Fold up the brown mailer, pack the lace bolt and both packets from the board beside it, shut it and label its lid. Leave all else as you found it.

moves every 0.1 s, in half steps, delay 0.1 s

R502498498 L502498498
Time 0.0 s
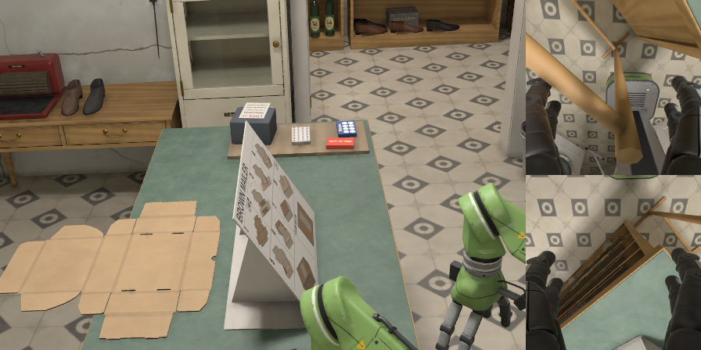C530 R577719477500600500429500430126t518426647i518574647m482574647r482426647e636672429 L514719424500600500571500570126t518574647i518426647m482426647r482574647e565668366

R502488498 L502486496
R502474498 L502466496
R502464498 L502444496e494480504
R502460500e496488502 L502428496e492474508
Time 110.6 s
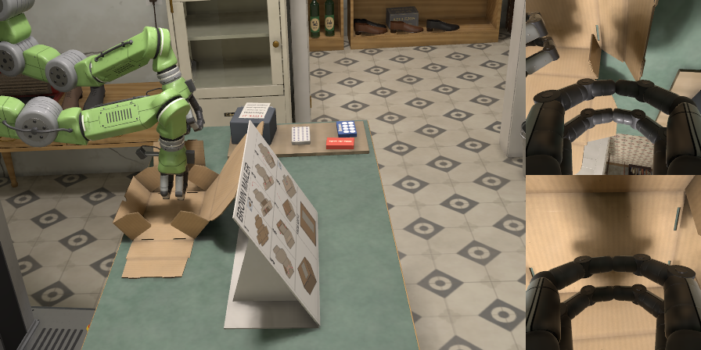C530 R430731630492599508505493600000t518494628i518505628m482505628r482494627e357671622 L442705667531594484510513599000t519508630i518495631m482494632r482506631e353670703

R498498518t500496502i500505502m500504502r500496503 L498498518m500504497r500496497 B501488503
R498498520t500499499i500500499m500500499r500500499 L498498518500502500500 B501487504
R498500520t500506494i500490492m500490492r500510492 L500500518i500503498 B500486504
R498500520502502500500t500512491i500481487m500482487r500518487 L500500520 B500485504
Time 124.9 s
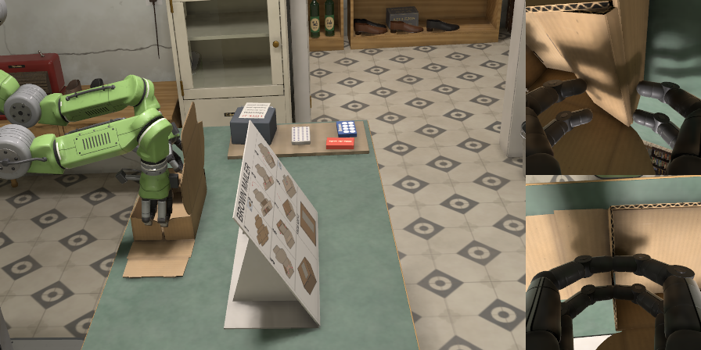C530 R424730599493599507506493600000t519495628i518505628m482505629r482495629e352673587 L433728650544580459524534591049t518531631i518465632m482469630r482531630e329685681

R496512500 L502506500512494492500t500493499i500502500m500508500r500492500
R496508500 L502512500522486484500t500490499m500512500r500488500
R498506500 L502520500526482480500t500488500m500512500r500488500
R498502498 L502522500524482478500t500503500m500512500r500502500
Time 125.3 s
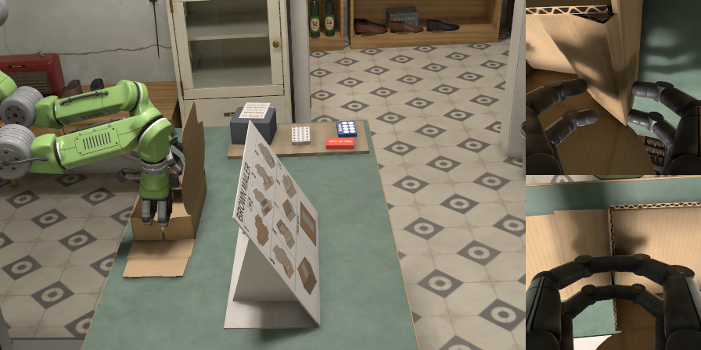C530 R424729599492599507506493600000t519495628i518505628m482505629r482495629e352672587 L434730651554579473519520596040t518522631i518466632m482480631r482522631e324687680

L502524500522482476500t500500499i500512497m500505497r500494497
L502524502522482476500t500494496i500521493m500510492r500486492
R496504500 L504522504518484476500t500487493i500526488m500515488r500478487
L502520506512488478500i500519491m500512492r500483490
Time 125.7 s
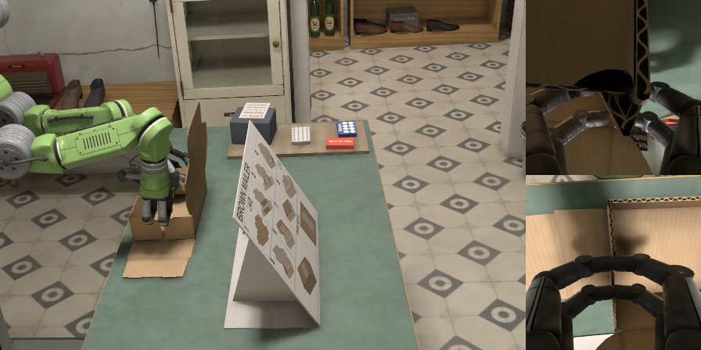C530 R424729599493599507506493600000t519495629i518505629m482505629r482495629e352672587 L436734652570571492508503600019t518516627i518481627m482490625r482516627e318690680

L500516506508494486500t500490497i500515494m500514494r500480491
R496502500 L498516506t501492499i500513496
L500514508m500515493r500482491
Rt500513491m500480485 L502514508t500493497m500516491
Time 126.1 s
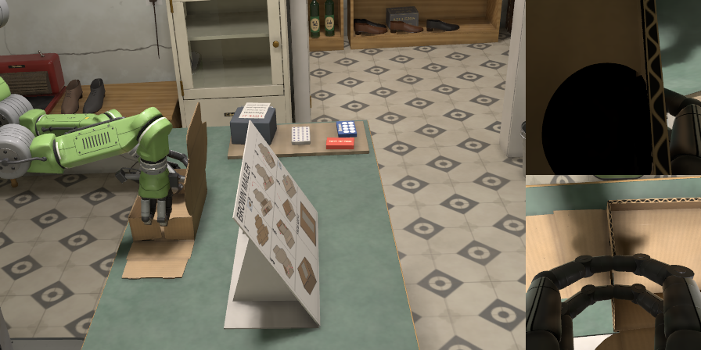C530 R423729599493599507506493600000t519495629i518505629m482505629r482495629e352672587 L436734653575567496505500600013t519513627i518484626m482489626r482513628e317691681

L502510510502498500500
L500508510
L500506508502498502500m500517490
hold
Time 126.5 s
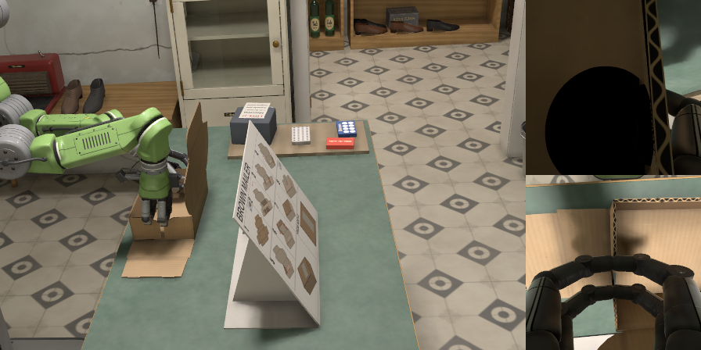C530 R424729599492599507506493600000t519495629i518505629m482505629r482495629e352672587 L436734654574567497504499600010t518512627i518486626m482489626r482512627e317691681

hold
Lt501495497i500509495
hold
Li500508496
Lt500497499i500506497m500513493r500488493
Lt500499499i500502499m500505498r500496498
L498502504t500501500i500499500m500500501r500501500
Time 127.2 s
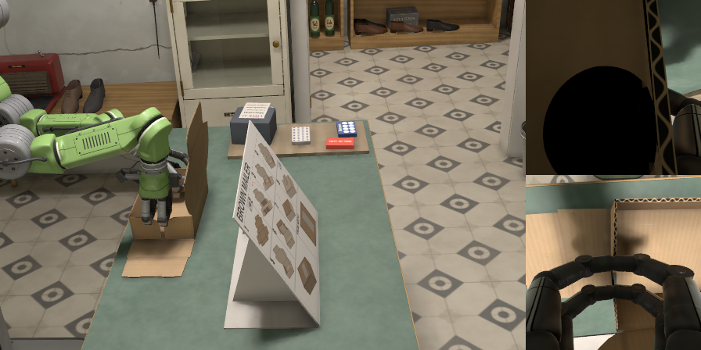C530 R424729599493599507506493600000t519495629i518505629m482505629r482495629e352672587 L436734654574567498504499600011t519513627i518486627m482489626r482512628e317691681

Li500499500m500499500
Lt500502500i500499500m500498500r500502500
Li500499500
hold
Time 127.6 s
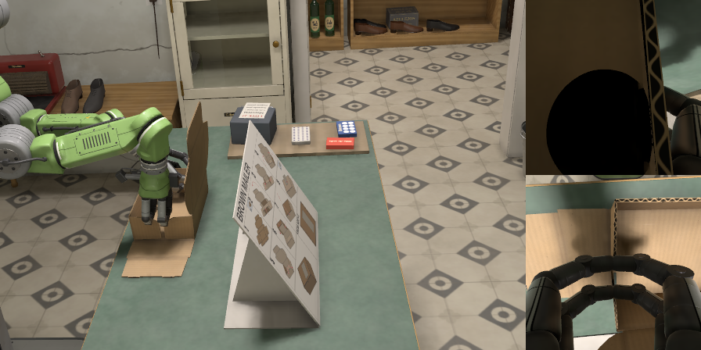C530 R424729599493599507506493600000t519495629i518505629m482505629r482495629e352672587 L436735655574567498504499600016t519515627i518482627m482487627r482514628e317691681

hold
Li500502499
Lt499499504i500497503m500496504r500500503
Lt499497504r500498503
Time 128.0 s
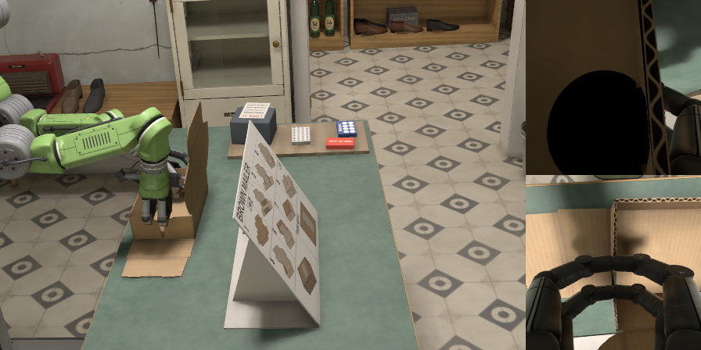C530 R424729599493599507506493600000t519495629i518505629m482505629r482495629e352672587 L436735655574567498504499600018t519515628i518481628m482486628r482514629e317691681

Lt499500503r500500502
L500500500t500499499i500505499m500505499r500497498
Lt500494495i500514494m500513493r500489493
Lt500489492i500521489m500520488r500482488
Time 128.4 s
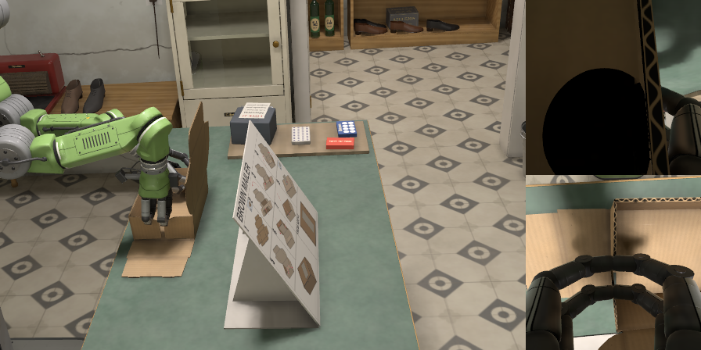C530 R424729599493599507506493600000t519495629i518505629m482505629r482495629e352672587 L436735655574567498504499600014t518512629i518482629m482487629r482511629e317691681

hold
Lt500492495i500514492m500516490r500485491
Lt500493496i500512493m500515491r500487492
Lt501494497i500511494m500514492r500488493
Lt501495497i500510494m500513492r500489494
Li500509495m500512493r500490495
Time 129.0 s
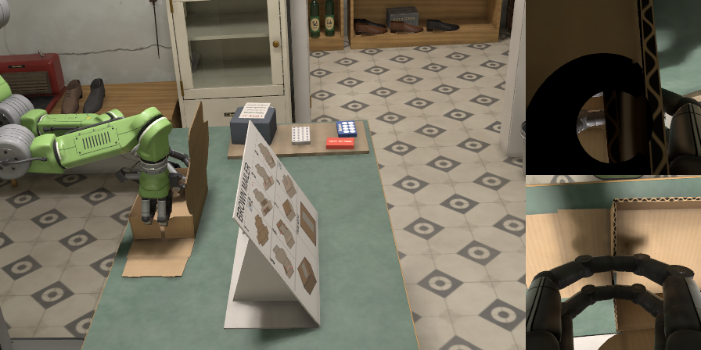C530 R424729599493599507506493600000t519495629i518505629m482505629r482495629e352672587 L437735655574567498504498600010t519511628i518485629m482488629r482510628e317691681

Lt500496498i500508496m500511494r500491496
Lt499497498i500507496m500510494r500492496
Lm500509494
Li500506496r500493496
Lt500497499m500508495
L498498500
L496498500
hold
Li500506497
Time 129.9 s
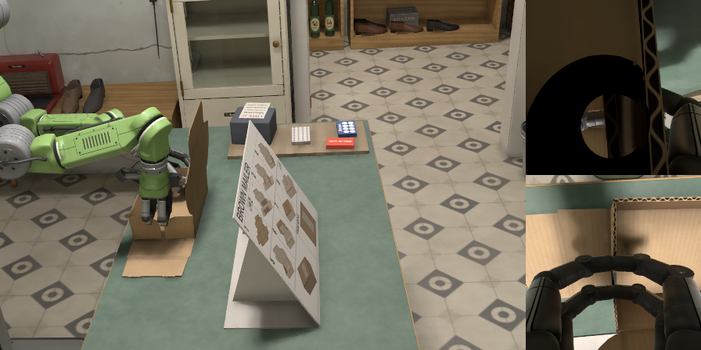C530 R424729599493599507506493600000t519495629i518505629m482505629r482495629e352672587 L436735655574567498504499600010t518511628i518485629m482488629r482511628e317691681

L498498500
hold
L498506500t500498499e500488500
L498518500502498498500e502490498
L498526500e504500498
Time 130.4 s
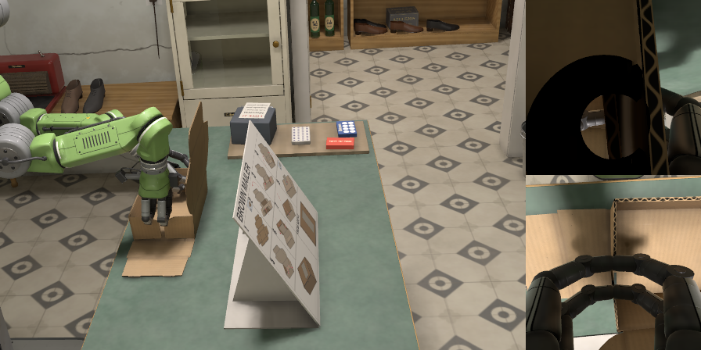C530 R424729599493599507506493600000t519495629i518505629m482505629r482495629e352671587 L437735655575567499503498600010t518511628i518485628m482488628r482511628e317690681

L496534500m500508495e504508498
Re500502500 L496544500502500502500t500496498i500507496m500509495r500492496e502512500
L494550500r500491496
L494552500
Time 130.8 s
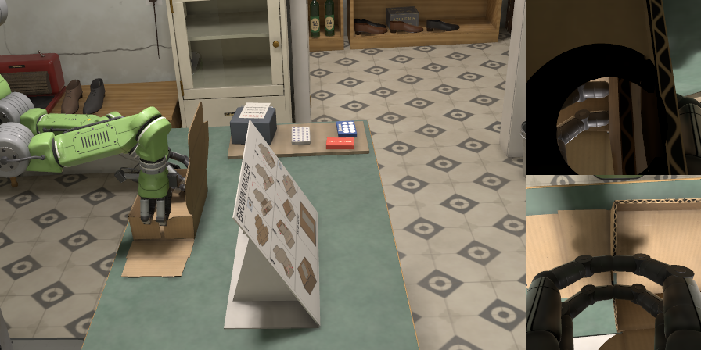C530 R423729599493599507506493600000t519495629i518505629m482505629r482495629e352672587 L437737655574568500503497600005t518511628i518490626m482490627r482511627e318690680

L496550502i500503499m500507497r500491496
L496546502500500496500i500502499r500491496
Lm500506497
hold
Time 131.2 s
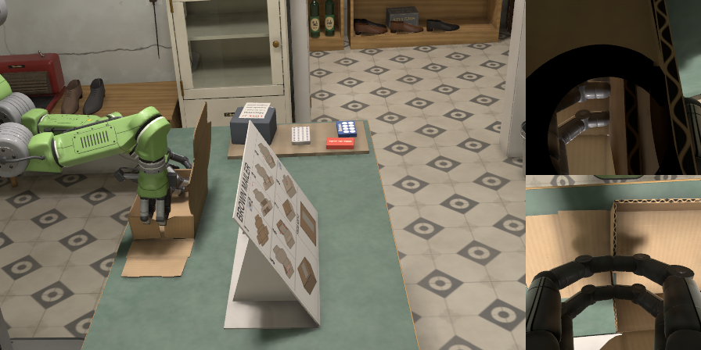C530 R423729599493599507506493600000t519495629i518505629m482505629r482495629e352672587 L436737655573569500503497600005t518512628i518490626m482490627r482512627e319690680

Lt500498499i500501500m500503499r500495498
L496544502t500499500i500501500m500501500r500499500
Lt500501500i500499500m500499500r500501500
hold
hold
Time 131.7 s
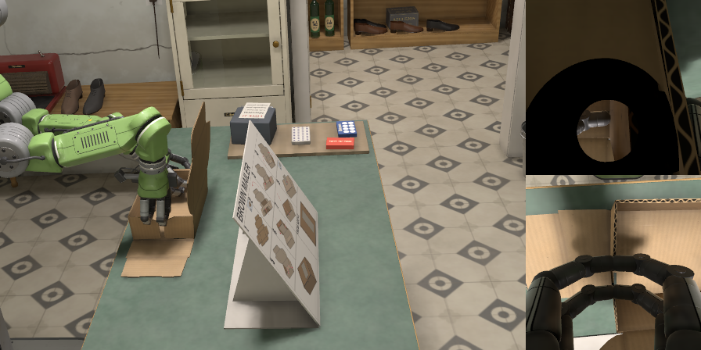C530 R423729599493599507506493600000t519495629i518505629m482505629r482495629e352672587 L436738654571570500503497600008t518514629i518490626m482489627r482514628e319690680

hold
hold
R502478500t500510493i500483488m500484488r500516488 L498522506500502488500t501500502i500495505m500496504r500502503
R502456494502500500500t500497499i500499497m500499496r500500497 L500508504500504488500t501495499i500502502m500503500r500495499
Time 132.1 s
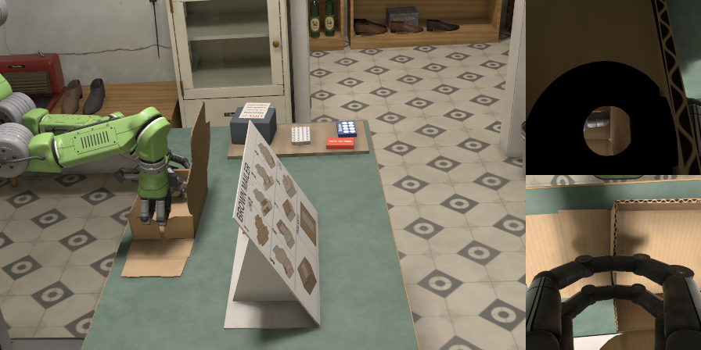C530 R423727599493599507506493600000t519495629i518505629m482505629r482495629e352671587 L436738654571571499504497600010t518515629i518488627m482488628r482515629e319690680

R501460454506502494500t500482501i500519501m500519501r500482501 L500506504t500490496i500510496m500511495r500488494
R496482412510502488500t500478502i500525502m500525502r500478502 L500506504498502488500t500488493i500515491m500516491r500483490
R492508396512502488500t500480503i500523503m500522503r500478503 Lt500492496i500511494m500512494r500489494
R492530398512502492500t500489502m500512501 Lt500494497i500508496m500509496r500492496
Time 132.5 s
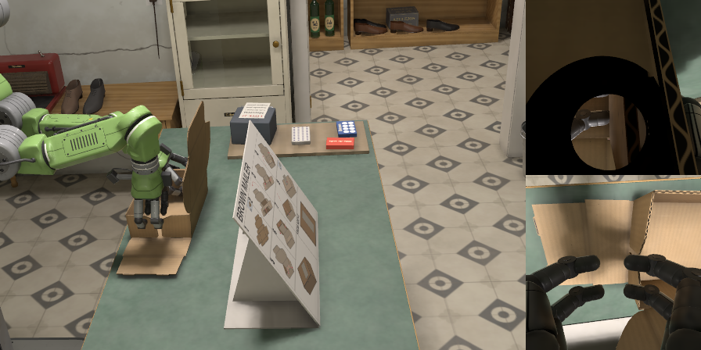C530 R423723583500599514507486599037t519473631i518526631m482526631r482475630e347672580 L436738654572569498506498600005t519511629i518490628m482490628r482511628e318690680

R494554408512502496500i500505500 Lt500496498i500506497m500507497r500494497
R497566422510500498500 Lt500497498i500504498m500505497r500496498
R497562454 Lt500498499i500502499m500503498r500498499
R498550486t500501499 Lt500499499i500500499m500501499r500499500
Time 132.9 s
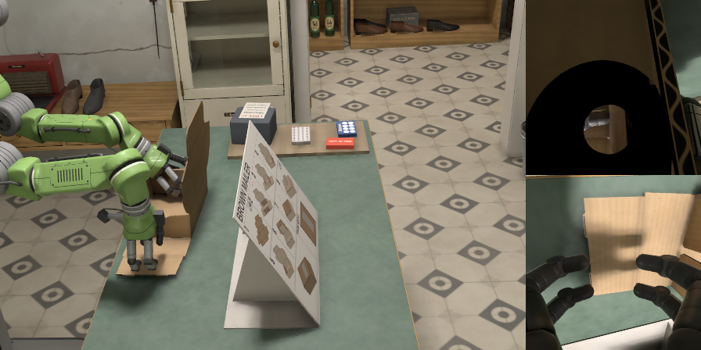C530 R422736567501598522507478597046t519468632i518531631m482530631r482469631e347677573 L436738654572569498506497600005t519512630i518490628m482490629r482512629e318690680

R498534502 L498510504t500499499i500499500m500500499r500501500
R500518504 Lt500500499
R500508502 Lt500497499i500502499m500503499r500498499
Lt500496499i500504499m500505499r500496499
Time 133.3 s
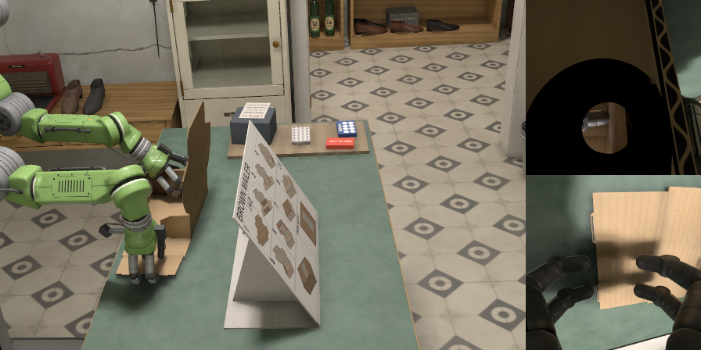C530 R422741567501598521507479598046t519469631i518531631m482531631r482469631e347679573 L436738654573569498505498600007t519512629i518489628m482489628r482513629e318690680

R498500502 Lt500495498i500505498m500506498r500494498
Lr500496499
Lt500497499i500503499m500504498r500497499
Li500502500m500503499r500498500
R498502504 Lt500498499i500501500m500502499r500499500
R494508508500502500500 Lm500501499r501500500
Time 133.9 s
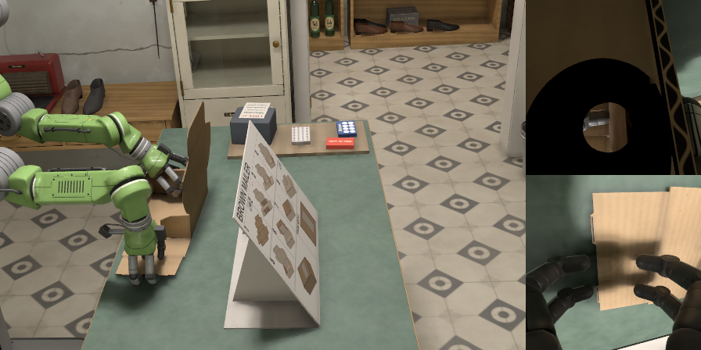C530 R422741567502598521507479598046t519469631i518531631m482531631r482469631e346679573 L436737654573569498506498600006t519511630i518490629m482490629r482512630e318690680

R494510514500504500500 Lt500499500i500499500m500501500
R498504522 Lr500501500
R498498522502500500500 Lm500501500
R498492514506500500500
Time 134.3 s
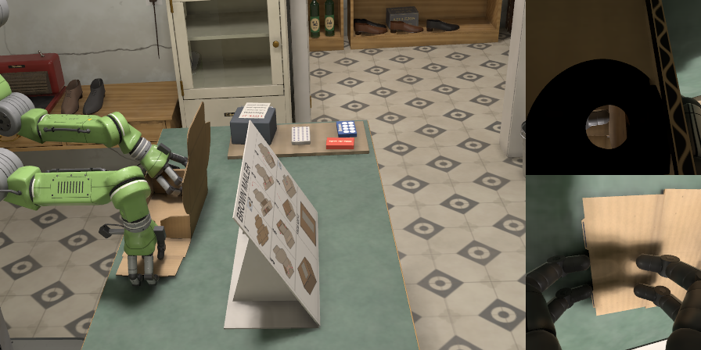C530 R421742570502598521509479597047t519468631i518531631m482531631r482465631e345680575 L436737654573569498505497600007t519512631i518489629m482490629r482513630e318690680

R500486508512500500500r500505499 Lt500497499i500501500m500501499r500498500
R500478506516500498500t500502499r500507499 Lt500497498i500502500m500502499r500497499
R500470508520498498500
R500464512524498498500t499503498r500508498
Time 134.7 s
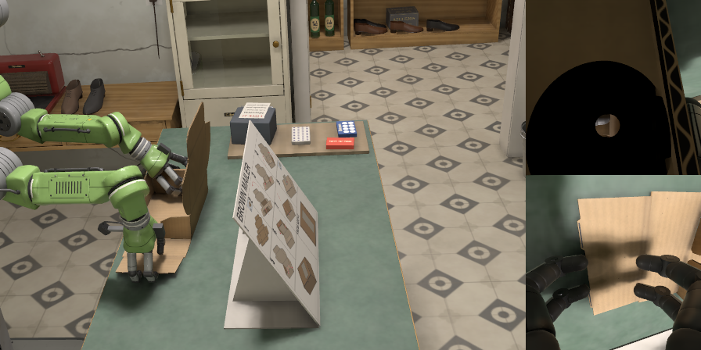C530 R421739570503596529509471595047t519467631i518531631m482531631r482465631e345678572 L436737654573568498506497600007t519513630i518490629m482490629r482513630e318690680

R502460518528500497500t499502500i500499500m500499500r500506499
R500462524530500499500t500503500i500495499m500495499r500508499
R501466532524498500500t500504500i500494498m500494498r500508499
R503472538516498500500r500507499
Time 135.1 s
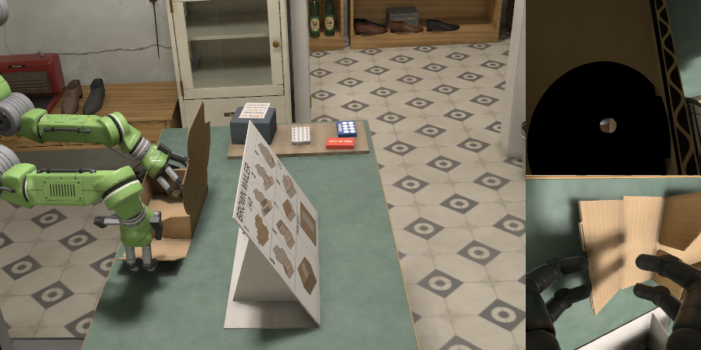C530 R422730574504588547508453588043t518469630i518528630m482528630r482468630e346674570 L436737655573568498506497600007t519513630i518490629m482490629r482513630e318690680

R501482534t500501500r500504499
R500490516t500502499i500498500m500498500r500504499
Rt500502500i500499501m500499501r500502500
Rt500501500i500500501m500500501 Lr500498499
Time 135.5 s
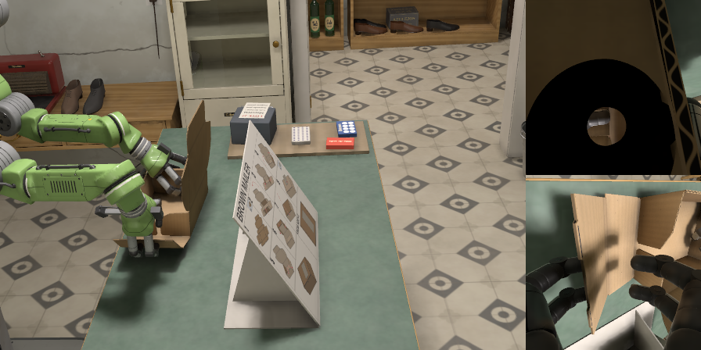C530 R422727579504586551507449586036t518472630i518524629m482524629r482472629e346673571 L436737655573568497506498600006t519512630i518490629m482490629r482513630e318690680

Ri500501501r500501501 Li500500499
R500506506502500500500t500499500m500501500 Lt500498499i500499500r500499499
R500518516506500498500r500500501
R500524522508500498500i500501500
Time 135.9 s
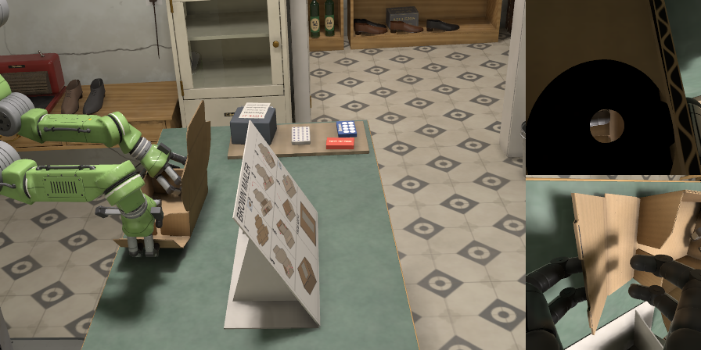C530 R422728580504585552507448585037t518472630i518525630m482525630r482472631e346674571 L436737655573568497506498600007t519512630i518489629m482490629r482513630e318690680

R498518520506500496500 Lt500497499i500501500r500498499
R498500522506500494500r500501499
R499474528508500494500
R499458538502500496500
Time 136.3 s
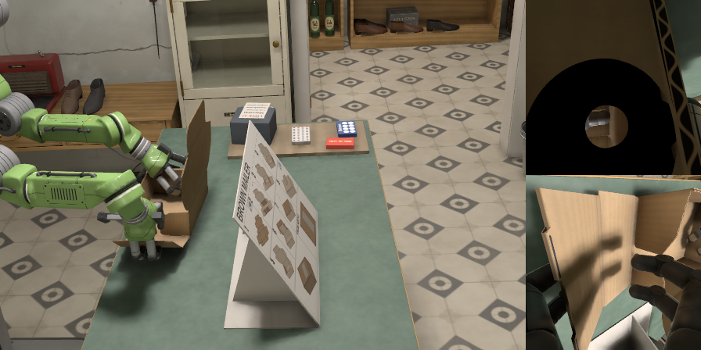C530 R422730584507582557505443582039t518471630i518526630m482525630r482471631e344676572 L436738655573568497506498600006t519512630i518489629m482490629r482513630e317690680

R499456546492500496500m500501501r500501500
R501464556480500496500 Lt500498499
R503470566470502499500
R503478568464502501500t500499501i500504501m500504500r500501500
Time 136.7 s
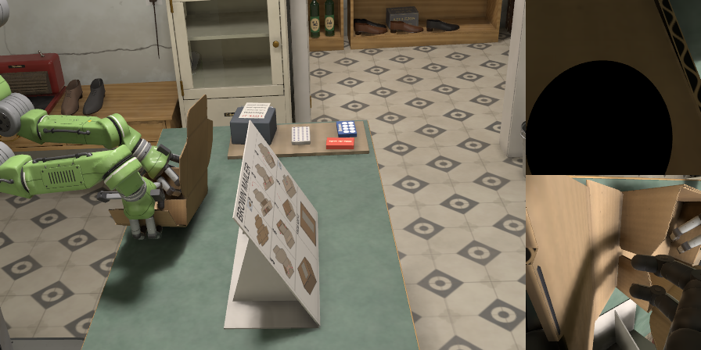C530 R423721595510587548505451587039t518471630i518526630m482526631r482470631e341674579 L436738655574567497506498600007t519511630i518488630m482491628r482515630e317691681

R503490564464502503500t500498501i500505501m500505500r500499500
R503498554470502503500t501498500
R503500538480500500500r500501499
R500500522490500500500r500503499
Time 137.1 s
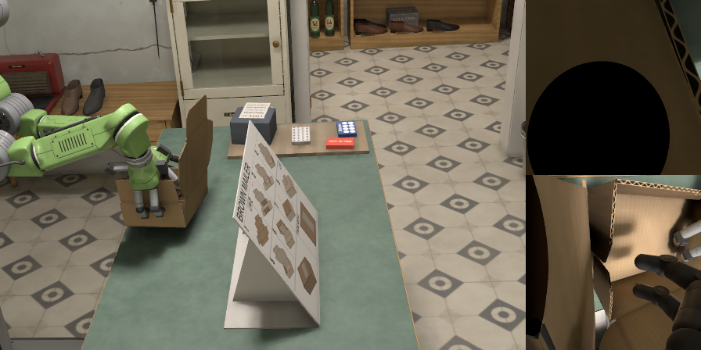C530 R424720606509596526507473596047t519467631i518530631m482530631r482466631e342673586 L436738655574567497506498600007t519511630i518488630m482491629r482515630e317691681

R498500510
Rr500505499
Rt500503499r500505498
Rr500506498
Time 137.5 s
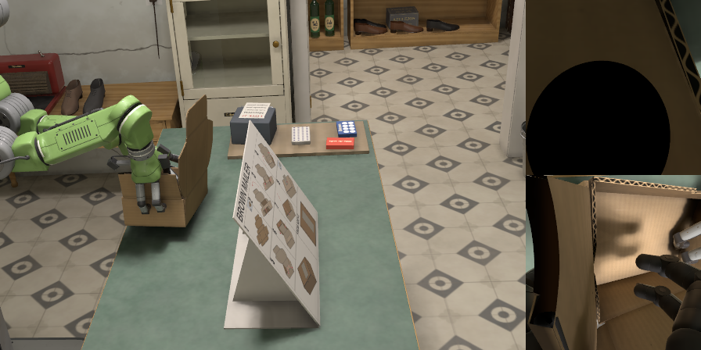C530 R424720608509597523507476597048t519467631i518531631m482531631r482466631e343672586 L436738655574567497506498600007t519511630i518488630m482491629r482515630e317691681

Rt499503499r500506498
Rr500506499
Rt499503500r500507499
hold
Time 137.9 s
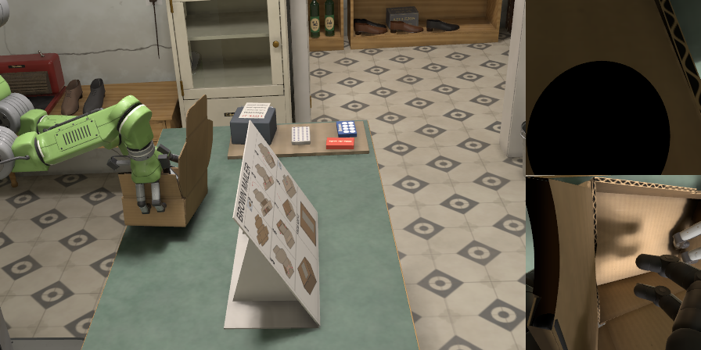C530 R424720608509597523507476597047t518468630i518531631m482531631r482467631e343672586 L436738655574567497506498600007t519511630i518488630m482491629r482515630e317691681

Rt500503500r500507498
Rt500503499
R498498482506500500500
R495496454510498498500
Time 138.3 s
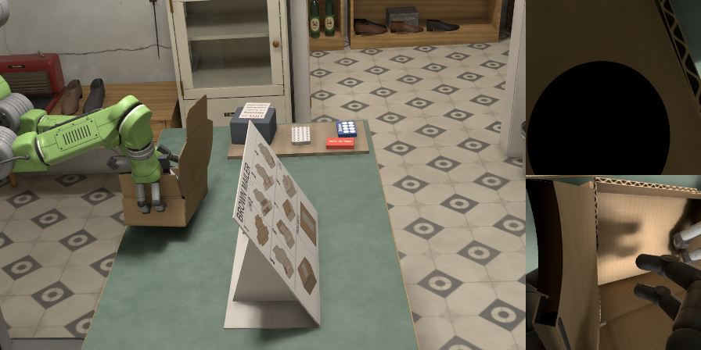C530 R424719606509597525507475597045t518470630i518531631m482531631r482470630e342672586 L436738655574567497506498600007t519511630i518488630m482491629r482515630e317691681

R493484440514498498500 Li500503499m500500501r501495498
R493468442518498498500t501499501
R495456444522498498500t501498501r500501500e503490470 Le500500500
R493452444524498500500e507486466 Lt500499500r501497499
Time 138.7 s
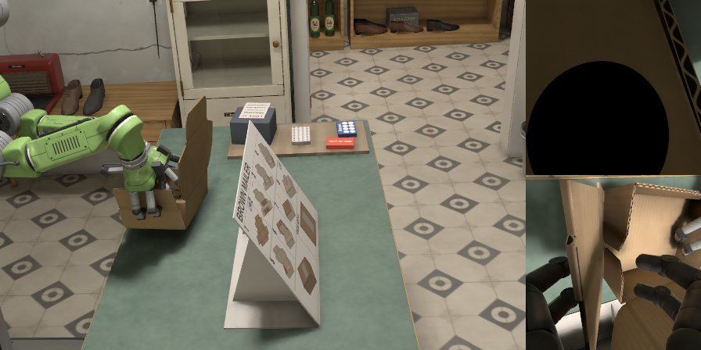C530 R423713594510592537505462592044t519470631i518531631m482531631r482473629e341671579 L436738655574567497506498600007t519511630i518488630m482490629r482514630e317690681

R501464434526498496500t500499500r500497501
R513482422530498487500r500496501 Li500502499r501498499
R515508422532496483500 Lr501498499
R513530428530494483500
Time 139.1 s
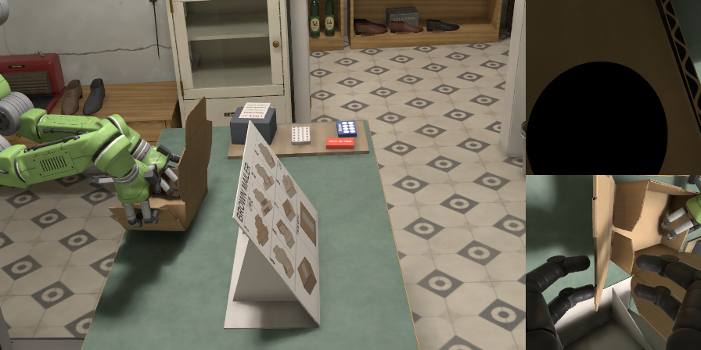C530 R425709579516581557499443582045t519469631i518531631m482531631r482470630e343670570 L436738655574567497505498600007t519512630i518488630m482490630r482514630e317690681

R509548440530496485500 Lt500499500
R505558450530496487500 Li500501500m500500499
R503574472524496492500
R502588496514498496500
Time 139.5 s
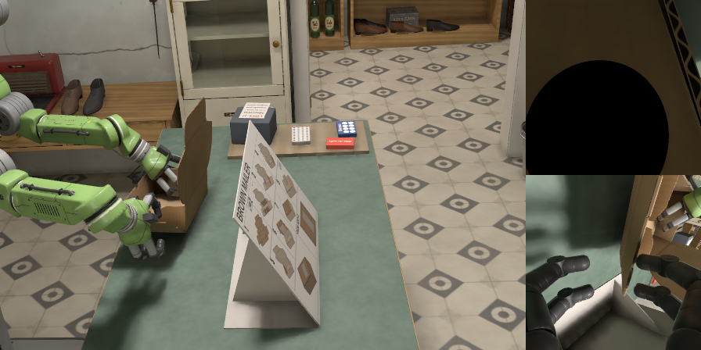C530 R427721568519565574490426567046t519469631i518531631m482531631r482470630e348674560 L436738654574567498505497600007t519512630i518489630m482490629r482513630e317690681

R500568510
R498530510 Lr501499500
Lm500502500r501499500
Lr501499500
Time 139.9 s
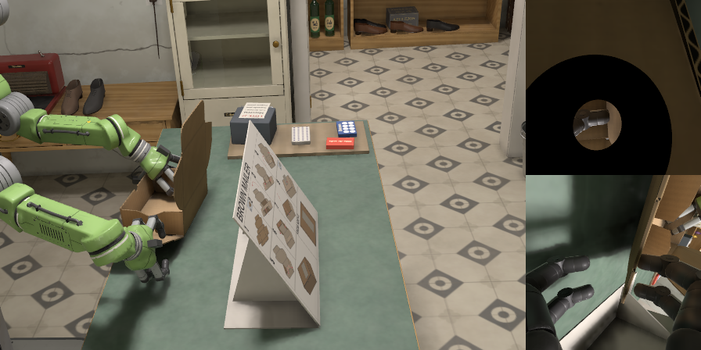C530 R427730569520563575490425565046t519469631i518531631m482531631r482470630e348677560 L436738655574567498505497600007t519512631i518489630m482489629r482513630e317690680

R498498502500500500500 Lr501499500
Lm500501500r501499500
R498500496 Lr501500500
R496498478 L498508502r501500500
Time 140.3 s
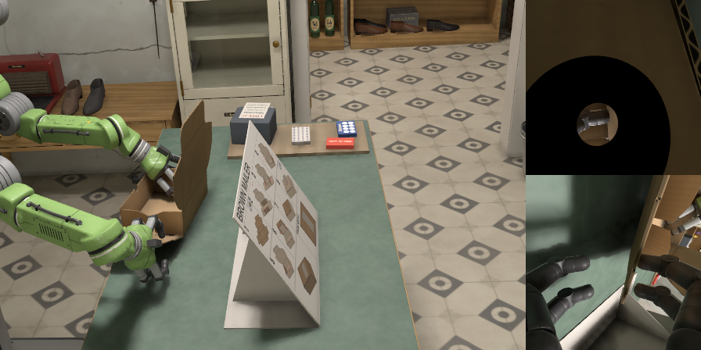C530 R427730569520563575490425565046t519469631i518531631m482531631r482470630e348677560 L436738654574567498506497600007t519512631i518489630m482489630r482513630e317690681

R485496464498502500500 L498512502i500499500r501500500
R465502467496510500500 L498516502r501500500
R454508479494516500500 L498518502r501500500
R468506493 Li500501500m500502499r501499500
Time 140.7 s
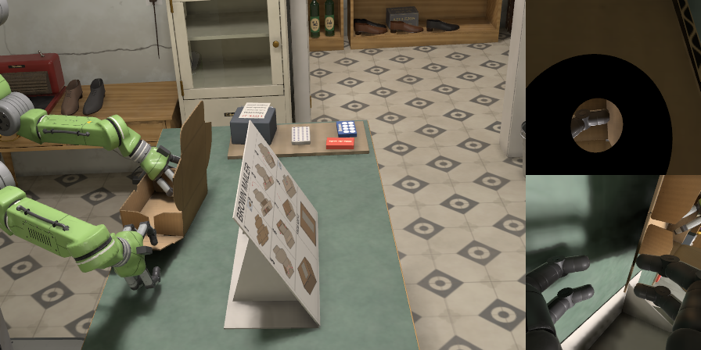C530 R420731562525565572494427568046t519469631i518531631m482531631r482470630e342679560 L436739654574568498505497600008t519513631i518488630m482489630r482513630e317690680

R492502500498504500500 Lt500498499r501499500
R502500502 Lt500497498r501499499
Lr501499499
Lm500501500r501500500
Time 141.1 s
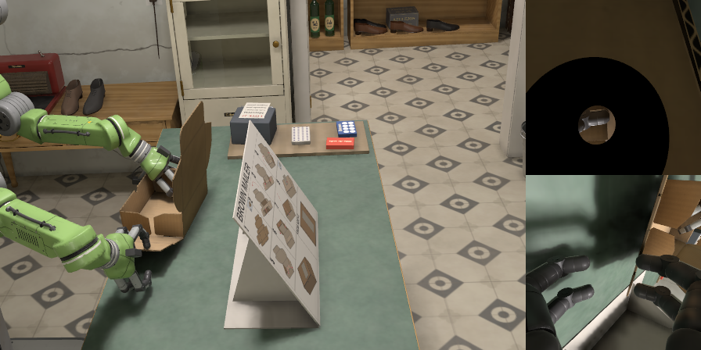C530 R419731562526565571495427568045t519469631i518531631m482531631r482470630e340679561 L436739654573568498505497600007t519513631i518489630m482489629r482513630e318690680

Lm500502499r501500500
Ri500501499 Lr501500500
R502500504 Lr501499500
Lr501499500
R502500504
Ri500500501
hold
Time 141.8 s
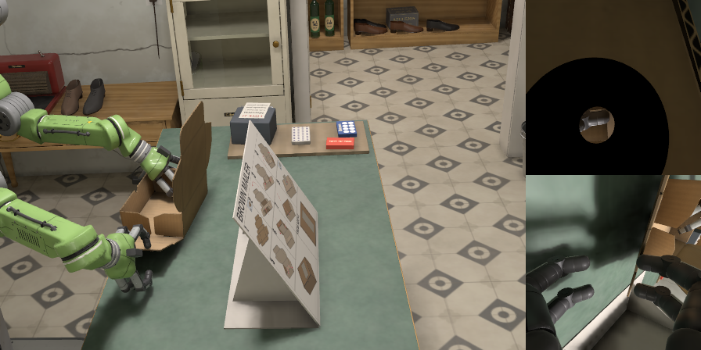C530 R420731562526565571495427568046t519469631i518531630m482531631r482470630e341679561 L436739654573568498505497600007t519513631i518489630m482489629r482513630e318690680

hold
R492502474
R483502448i500501501
R487502460500502500500
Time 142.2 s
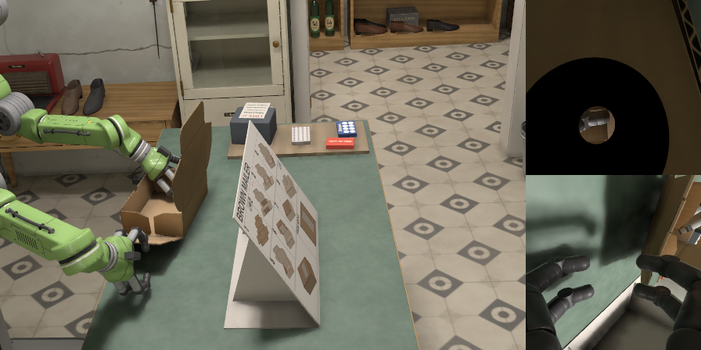C530 R418731556526565571495427568046t519469631i518531631m482531631r482470630e341678558 L436739654573568498506497600007t519512631i518489630m482489629r482513630e318690680

R496502486
hold
Ri500499500
R500494506498500502500
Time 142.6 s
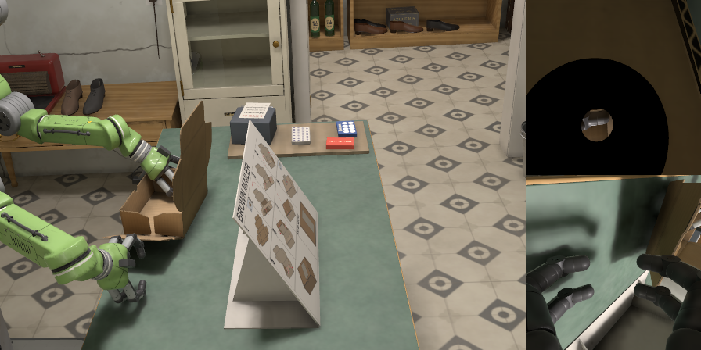C530 R417732554527565571496427568046t519469631i518531631m482531631r482470630e341678557 L436739654573568498506497600007t519513631i518489630m482489629r482513630e318690680

R500478522500500504500
R501462540500500508500
R499466554502500510500
R499478562500500510500
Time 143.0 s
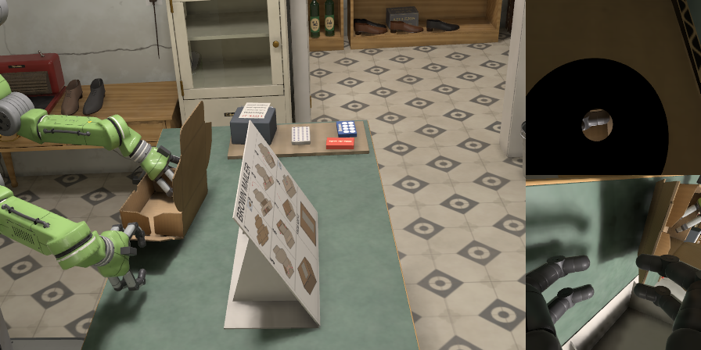C530 R417726561524566571500427568046t519469631i518531631m482531631r482470630e340677561 L436739654573568498506497600007t519513631i518489630m482489629r482513630e318690680

R499494572492500512500
R499504580486500516500
R497506580482502518500
R497500578480502518500
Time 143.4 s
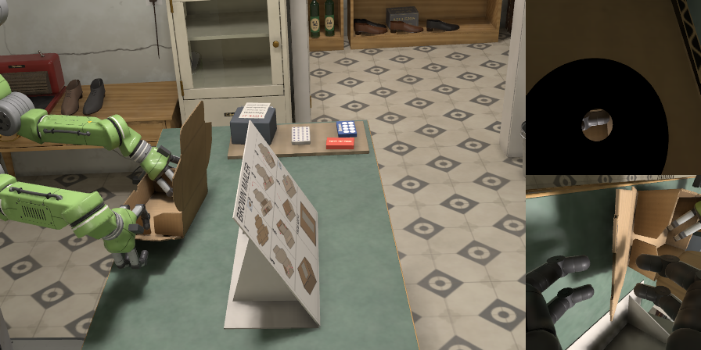C530 R417726577516575564509434575046t519469631i518531631m482531631r482470630e337677570 L436739654573568498506497600007t519513631i518489630m482489629r482513630e318690680

R501486572484500512500
R505474566486500502500
R507472562484500498500
R507476560482500498500
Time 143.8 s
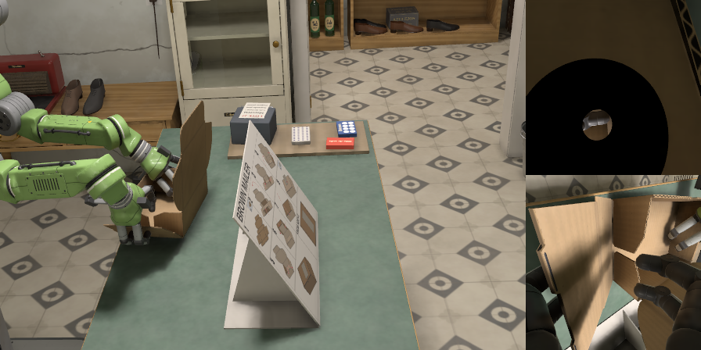C530 R417722592513583554512445583046t519469631i518531631m482531631r482469630e335676577 L436739654573568498506497600007t519512631i518489630m482489629r482513630e318690680

R509482560476500500500
R509488562472502501500
R511492562470502503500
R509496558470502505500
